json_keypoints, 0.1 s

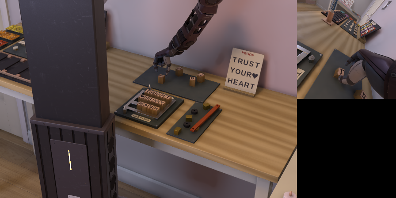R 357 -191 878, -9 5 -99, 41 91 1, 21, tips 12 16 104, 13 63 106, 6 37 62, -8 34 55, -18 33 50. Base. Camera -1359 -616 1858, 81 23 -53, 27 -96 -1
{"arm": {"points": [367.2, -196.3, 997.0, 348.1, -209.6, 877.5, 364.9, -171.8, 877.8], "thumb": [12.3, 15.7, 104.2], "index": [12.6, 62.7, 105.5], "middle": [5.6, 36.7, 61.8], "ring": [-8.2, 34.1, 55.1], "little": [-18.1, 32.7, 50.4]}, "base": [0.0, 0.0, 0.000]}

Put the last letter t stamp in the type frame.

{"arm": {"points": [358.2, -191.6, 995.9, 350.2, -210.6, 875.9, 360.8, -170.7, 876.0], "thumb": [12.4, 15.0, 104.2], "index": [12.6, 63.2, 105.6], "middle": [5.6, 36.7, 61.9], "little": [-17.9, 32.7, 50.5]}}
